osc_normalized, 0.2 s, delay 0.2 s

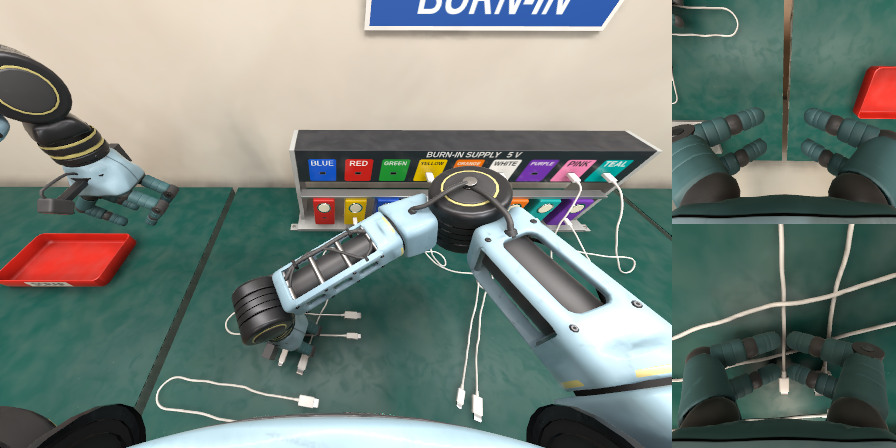R 256 94 -4, 10 -3 -99, -30 -95 0, 5, tips 19 -11 109, 19 10 109, -19 11 109, -19 -11 109. L 400 347 211, 0 0 -100, -1 100 0, 34, tips 19 25 110, 19 -25 109, -19 -25 109, -19 25 110. Base. Head 0 50. Camera 130 2 521, 64 0 -77, 0 -100 0

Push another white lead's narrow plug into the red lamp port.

[0.000, 0.000, 0.000, 0.000, 0.000, 0.000, 1.00, 0.000, 0.032, 0.000, 0.000, -0.028, -0.002, 0.000, -0.027, -0.003, 0.000, 0.029, -0.001, 0.000, 0.000, 0.000, 0.000, 0.000, 0.000, 0.39, 0.000, 0.000, 0.000, 0.000, 0.000, 0.000, 0.000, 0.000, 0.000, 0.000, 0.000, 0.000, 0.000, 0.000, 0.000, 0.000, 0.000]
